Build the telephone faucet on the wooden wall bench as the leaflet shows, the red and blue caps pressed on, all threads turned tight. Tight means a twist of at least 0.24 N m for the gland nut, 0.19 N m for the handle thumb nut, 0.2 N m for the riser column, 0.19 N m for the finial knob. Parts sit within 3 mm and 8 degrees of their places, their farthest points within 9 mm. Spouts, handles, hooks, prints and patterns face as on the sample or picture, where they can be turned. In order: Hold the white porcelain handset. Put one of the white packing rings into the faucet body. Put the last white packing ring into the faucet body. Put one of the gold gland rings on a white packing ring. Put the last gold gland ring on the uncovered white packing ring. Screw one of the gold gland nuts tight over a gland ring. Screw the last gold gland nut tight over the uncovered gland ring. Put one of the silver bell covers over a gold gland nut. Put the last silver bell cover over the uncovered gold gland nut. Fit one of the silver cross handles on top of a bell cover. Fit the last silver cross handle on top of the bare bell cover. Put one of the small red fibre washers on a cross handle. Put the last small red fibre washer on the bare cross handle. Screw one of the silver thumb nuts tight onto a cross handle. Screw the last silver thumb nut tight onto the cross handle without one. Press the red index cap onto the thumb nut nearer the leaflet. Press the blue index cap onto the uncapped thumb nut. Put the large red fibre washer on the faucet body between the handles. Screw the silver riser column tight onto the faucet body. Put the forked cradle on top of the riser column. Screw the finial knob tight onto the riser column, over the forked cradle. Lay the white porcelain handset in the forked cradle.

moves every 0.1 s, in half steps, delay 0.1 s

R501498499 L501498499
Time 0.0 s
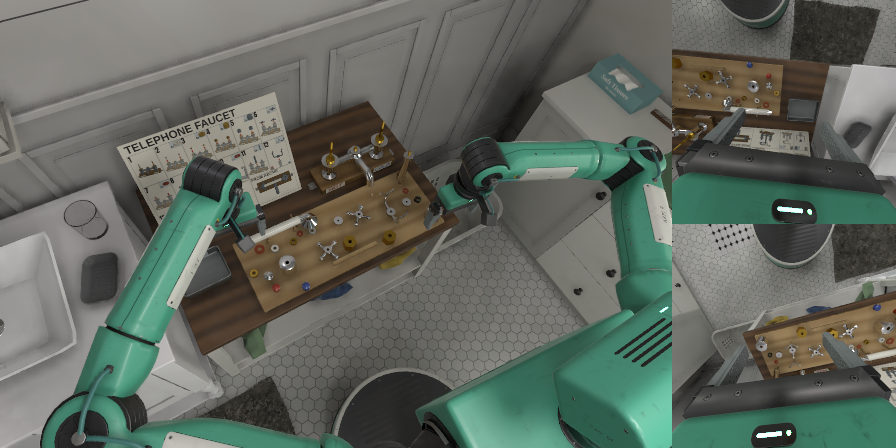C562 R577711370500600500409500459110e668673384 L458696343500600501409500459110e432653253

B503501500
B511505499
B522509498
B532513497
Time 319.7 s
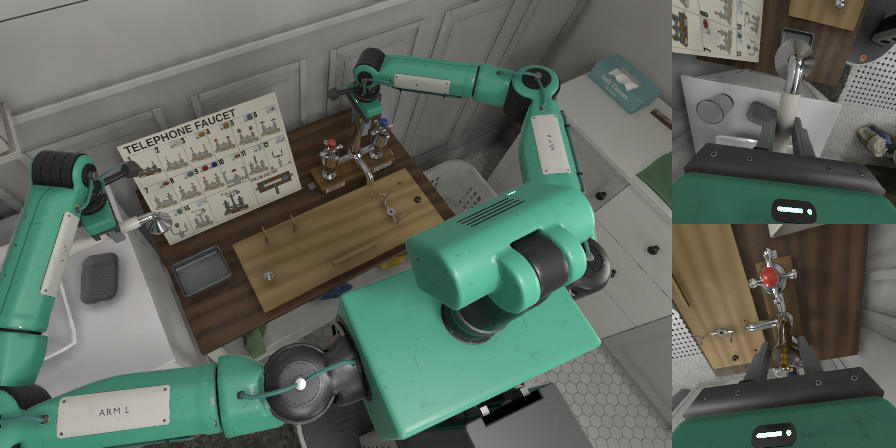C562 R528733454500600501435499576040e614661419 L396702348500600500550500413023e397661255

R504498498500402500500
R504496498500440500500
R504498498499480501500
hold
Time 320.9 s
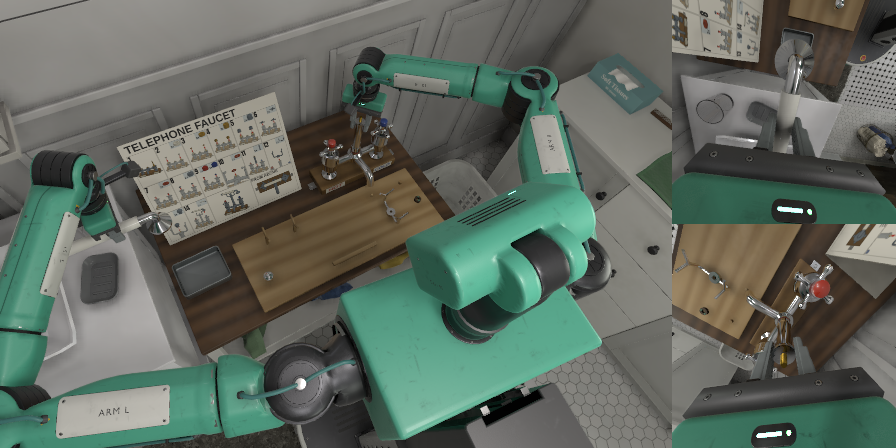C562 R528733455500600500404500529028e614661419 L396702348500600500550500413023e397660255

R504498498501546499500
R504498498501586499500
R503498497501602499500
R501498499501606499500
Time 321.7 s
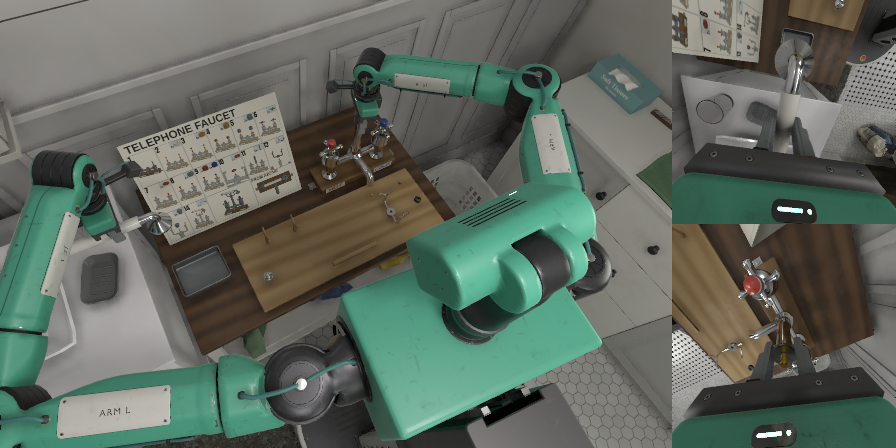C562 R528733455499600501488499599028e614659419 L396701348500600500550500413023e397661255

R501500499499606499500
R501500499497606497500e484490499
R501500499497606497500
R501500499497606497500
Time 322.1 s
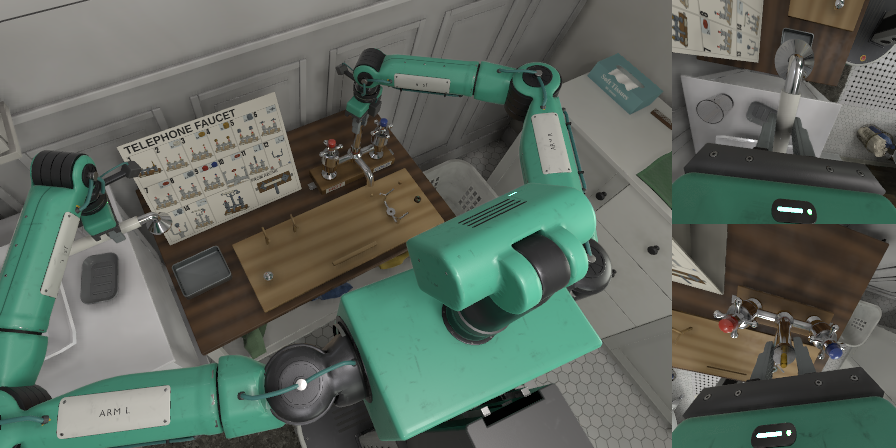C562 R528733455499600501565499576028e614657419 L396701348500600500550500413023e397661255

R501500499496606499500
R501500499497608500500
R501500499497606500500
R501500499497608500500
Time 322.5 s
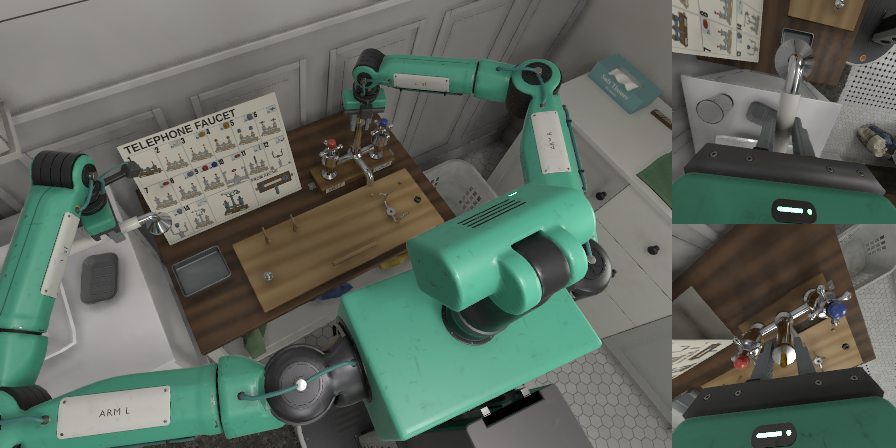C562 R528733454500600502600500505028e613656419 L396701348500600500550500413023e397661255

R501500499497608500500
R501500499497606500500e487492499
R501500499497606500500
R503500497497606500500
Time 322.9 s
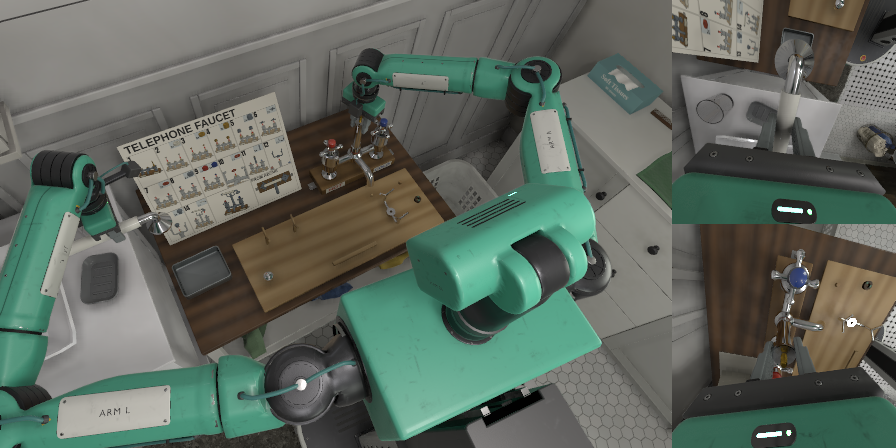C562 R528733455501600502572501430028e612654419 L396701348500600500550500413023e397661255

R503500497499608501500
R503500497499600501500
R503500497499562501500
R501500496499520501500
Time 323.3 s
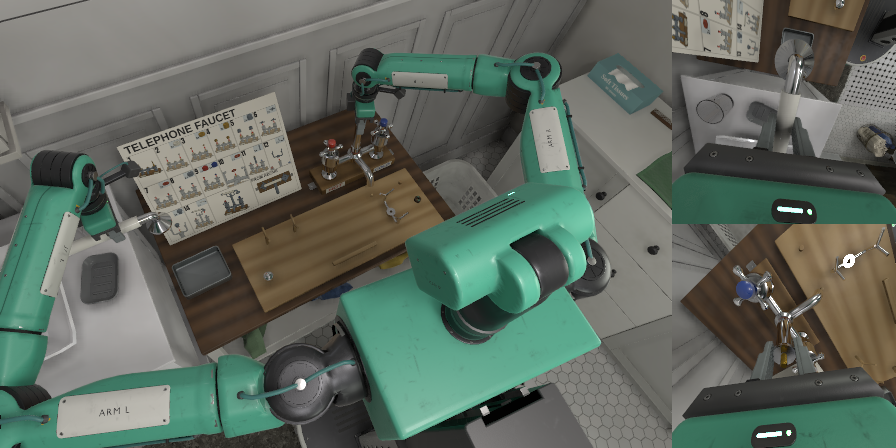C562 R528733455501600501500501400028e611652418 L396702348500600500550500413023e397661255

hold
R501500496499500501500
hold
R503500497499498501512
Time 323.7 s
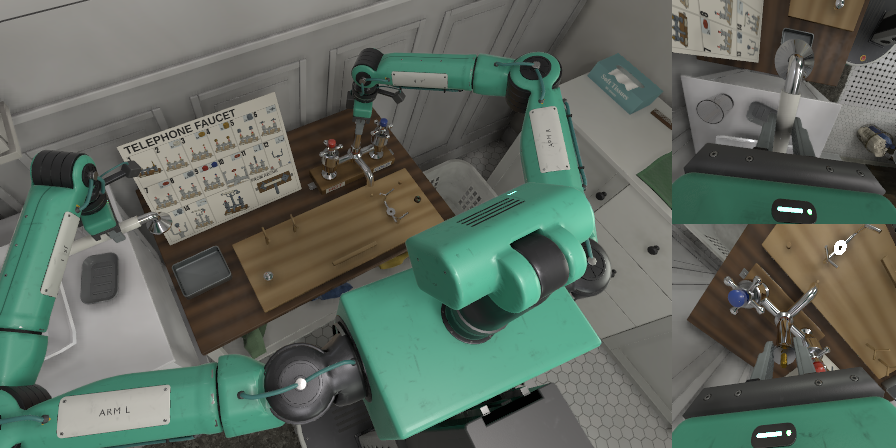C562 R528733455501600501490501400028e611651418 L396702348500600500550500413023e397661255

hold
hold
hold
R503498500500492500500
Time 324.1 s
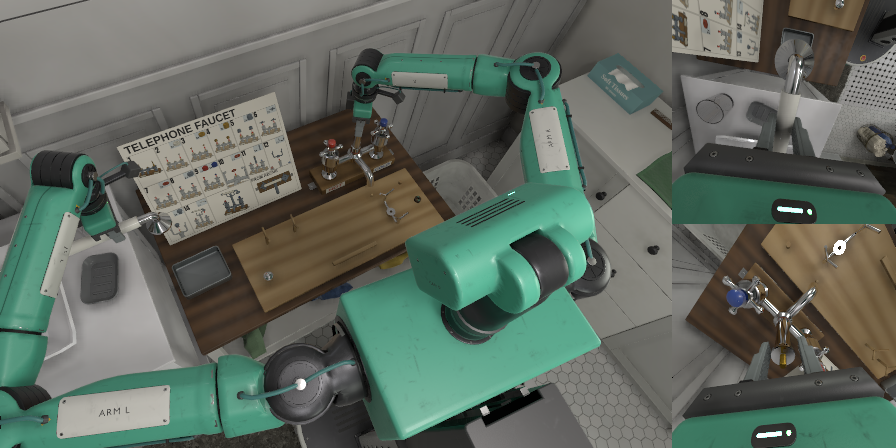C562 R528733454500600501491501400040e611652418 L396702348500600500550500413023e397661255

R503498500500454500500
R503498497499414501500e496510502
R504498498499398501500
R504498498501394501500
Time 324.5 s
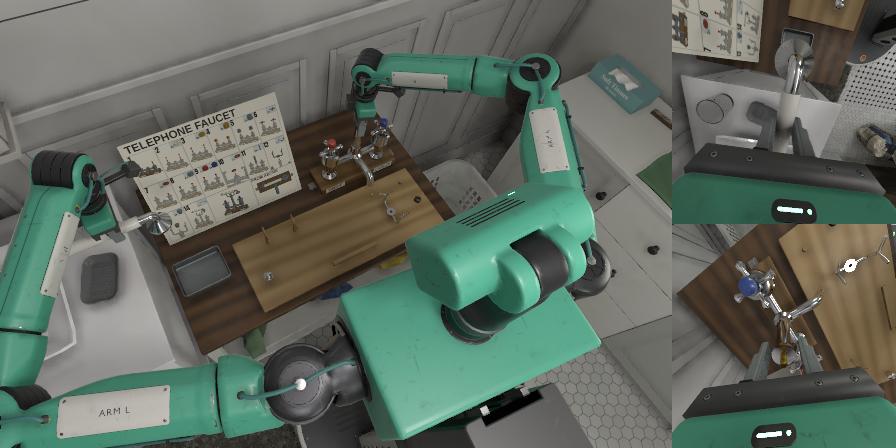C562 R528733454500600500535500406040e611653419 L396701348500600500550500413023e397661255

R504498498501394501500
R503498500500392500500
R503498500500394500500
R503498497499394501500e497506500
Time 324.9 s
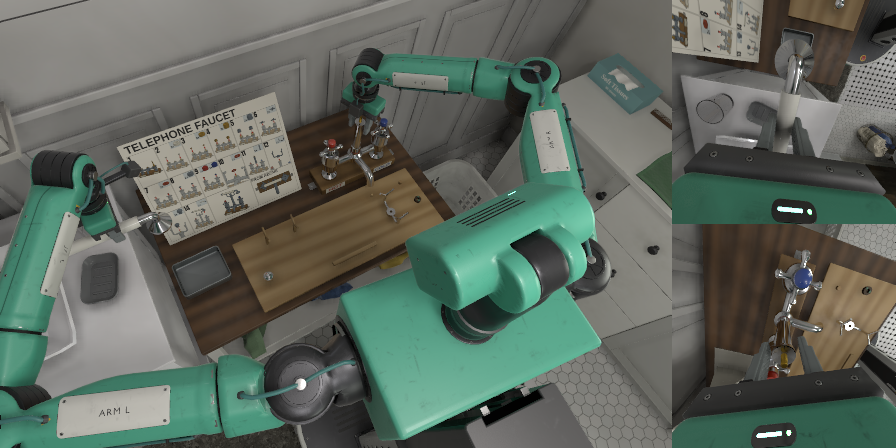C562 R528733455501600500588500452040e612655419 L396701348500600500550500413023e397661255

R503498497500394503500
R503496500501394501500
R503498500500394500500
R503498500499394501500
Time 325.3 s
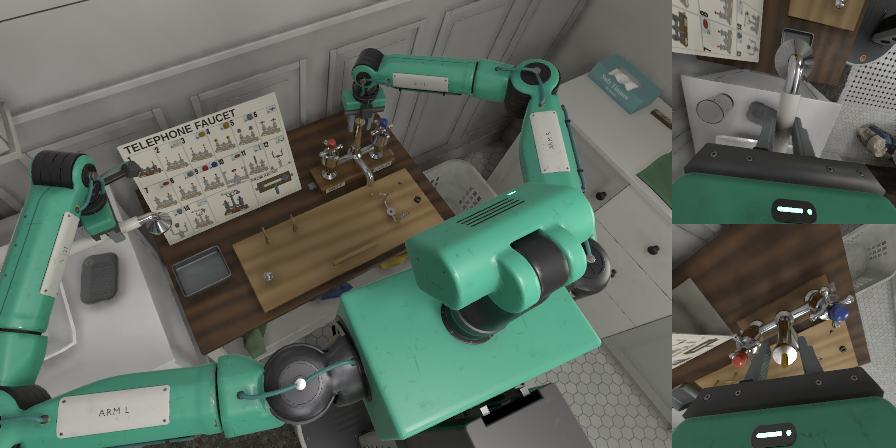C562 R528733455501600501591499541040e613657419 L396702348500600500550500413023e397661255

R503500497499394501500
R504500498501394501500
R504498498501394501500e497504500
R503496497500394500500
